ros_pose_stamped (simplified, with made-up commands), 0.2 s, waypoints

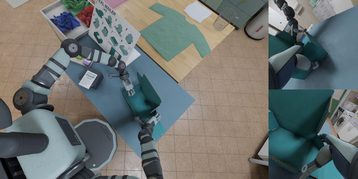R 497 -155 913, 3 47 -88, 97 -23 -9, 81, tips 14 -30 89, 18 110 90, 3 111 91, -11 111 88. L 509 63 878, -1 -18 -98, 14 97 -18, 22, tips 13 -33 104, 18 -67 105, 3 -67 105, -10 -67 102. Base. Camera 309 -179 1814, 25 23 -94, 79 -61 6
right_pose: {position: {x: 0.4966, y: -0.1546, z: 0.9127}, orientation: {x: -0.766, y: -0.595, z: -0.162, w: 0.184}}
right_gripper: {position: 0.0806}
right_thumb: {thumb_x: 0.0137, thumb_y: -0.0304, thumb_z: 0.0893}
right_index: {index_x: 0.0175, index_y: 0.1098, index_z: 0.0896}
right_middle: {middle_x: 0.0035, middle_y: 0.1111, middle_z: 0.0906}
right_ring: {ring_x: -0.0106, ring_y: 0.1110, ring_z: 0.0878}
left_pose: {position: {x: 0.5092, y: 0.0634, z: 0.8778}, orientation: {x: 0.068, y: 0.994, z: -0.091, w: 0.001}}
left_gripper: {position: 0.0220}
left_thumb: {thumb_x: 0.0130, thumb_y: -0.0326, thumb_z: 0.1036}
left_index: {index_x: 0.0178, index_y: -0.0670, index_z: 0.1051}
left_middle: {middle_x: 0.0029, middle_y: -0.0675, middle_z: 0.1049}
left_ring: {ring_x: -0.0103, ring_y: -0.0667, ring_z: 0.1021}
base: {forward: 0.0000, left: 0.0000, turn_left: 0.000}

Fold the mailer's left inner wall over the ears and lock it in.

right_pose: {position: {x: 0.4964, y: -0.1540, z: 0.9097}, orientation: {x: -0.766, y: -0.595, z: -0.161, w: 0.185}}
right_thumb: {thumb_x: 0.0122, thumb_y: -0.0281, thumb_z: 0.0906}
right_index: {index_x: 0.0159, index_y: 0.1051, index_z: 0.0926}
right_middle: {middle_x: 0.0031, middle_y: 0.1105, middle_z: 0.0913}
right_ring: {ring_x: -0.0104, ring_y: 0.1100, ring_z: 0.0886}
left_pose: {position: {x: 0.5079, y: 0.0644, z: 0.8671}, orientation: {x: 0.064, y: 0.995, z: -0.076, w: -0.004}}
left_gripper: {position: 0.0070}
left_thumb: {thumb_x: 0.0133, thumb_y: -0.0352, thumb_z: 0.1030}
left_index: {index_x: 0.0177, index_y: -0.0642, index_z: 0.1049}
left_middle: {middle_x: 0.0030, middle_y: -0.0666, middle_z: 0.1050}
left_ring: {ring_x: -0.0100, ring_y: -0.0654, ring_z: 0.1022}
